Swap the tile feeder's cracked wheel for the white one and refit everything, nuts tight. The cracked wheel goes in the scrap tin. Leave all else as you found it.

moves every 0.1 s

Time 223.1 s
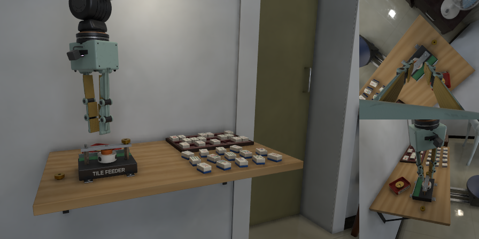C510 R437539445501600500415501553038e515375406

R469501488500463501500
R469501488500463501500
R470500488500463501500
R470501488500463501500
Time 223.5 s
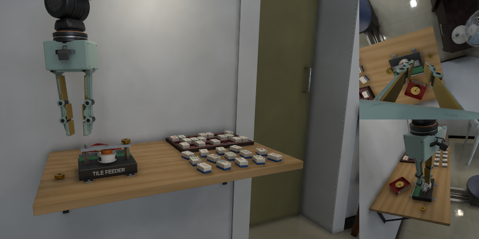C510 R423539440501600500400501499038e509383402

R471502489500463501500
R475506490500463501500
R478510491500463502500
R484516493500463502500
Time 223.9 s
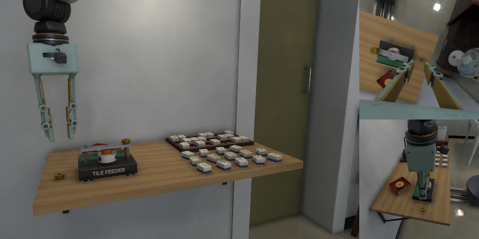C510 R413542436501600500416501446038e504392399

R489521496500464501500
R495527498500463501500
R498531500499463502500
R500531500499465501500
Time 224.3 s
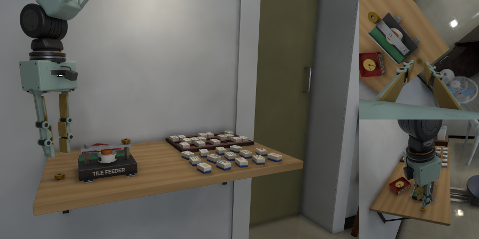C510 R411554436501600500458500409038e500401399

R499529500500468501500
R500523499501474501500
R500515500501482501500
R500507500500491501500
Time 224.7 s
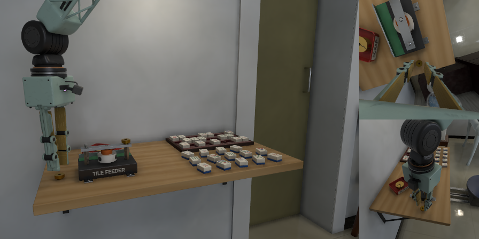C510 R411563435501600500491500400038e498408400

hold
hold
R500500500
hold
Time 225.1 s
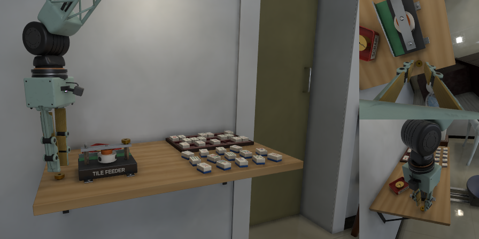C510 R411563435500600500492500400038e498408400

hold
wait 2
R500509500
R500517500
R500518500
